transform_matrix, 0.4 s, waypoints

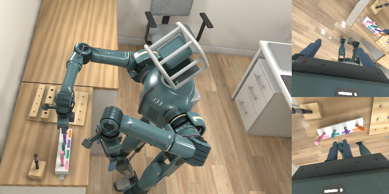R 499 -67 204, -1 0 -100, -36 -93 1, 17. L 440 253 450, 0 0 -100, 0 -100 0, 110. Base. Camera 735 791 1428, -41 -55 -72, -89 42 19
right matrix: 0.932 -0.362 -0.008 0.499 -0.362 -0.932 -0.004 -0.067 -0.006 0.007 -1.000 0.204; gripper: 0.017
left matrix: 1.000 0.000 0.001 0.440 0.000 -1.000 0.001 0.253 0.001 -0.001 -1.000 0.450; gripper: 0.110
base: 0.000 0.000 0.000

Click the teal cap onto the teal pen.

right matrix: 0.935 -0.354 0.000 0.512 -0.354 -0.935 0.003 -0.038 -0.001 -0.003 -1.000 0.188; gripper: 0.000
left matrix: 1.000 0.000 0.001 0.440 0.000 -1.000 0.000 0.253 0.001 0.000 -1.000 0.451
